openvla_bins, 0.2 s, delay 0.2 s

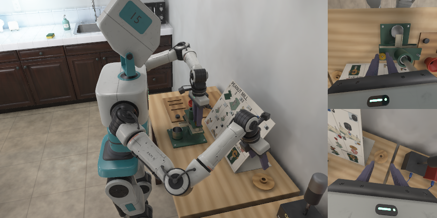R 377 204 1010, 41 64 65, 42 50 -76, 60. L 170 64 1289, 4 83 56, -34 -52 79, 25. Base. Camera 924, -3 -83 -56

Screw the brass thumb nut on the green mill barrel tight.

128 128 128 128 128 128 120 128 128 128 131 197 176 0 128 128 128
